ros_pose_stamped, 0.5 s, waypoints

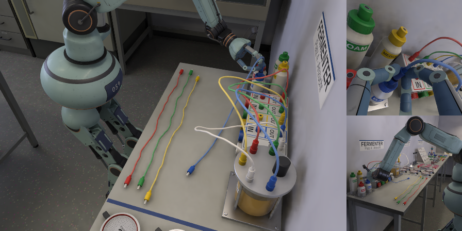R 638 163 137, 84 -47 -28, -45 -88 15, 6, tips 0 -16 146, 6 7 142, -5 7 142. Base. Camera 602 -827 756, -23 69 -69, 95 31 -1
pose: {position: {x: 0.6382, y: 0.1632, z: 0.1365}, orientation: {x: 0.788, y: -0.141, z: 0.566, w: 0.198}}
gripper: {position: 0.0058}
thumb: {thumb_x: 0.0000, thumb_y: -0.0156, thumb_z: 0.1455}
index: {index_x: 0.0060, index_y: 0.0065, index_z: 0.1421}
middle: {middle_x: -0.0047, middle_y: 0.0069, middle_z: 0.1424}
base: {forward: 0.0000, left: 0.0000, turn_left: 0.000}

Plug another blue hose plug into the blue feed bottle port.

pose: {position: {x: 0.6377, y: 0.1613, z: 0.1206}, orientation: {x: 0.792, y: -0.143, z: 0.561, w: 0.195}}
gripper: {position: 0.0324}
thumb: {thumb_x: 0.0000, thumb_y: 0.0170, thumb_z: 0.1227}
index: {index_x: -0.0239, index_y: -0.0137, index_z: 0.1121}
middle: {middle_x: 0.0244, middle_y: -0.0139, middle_z: 0.1117}
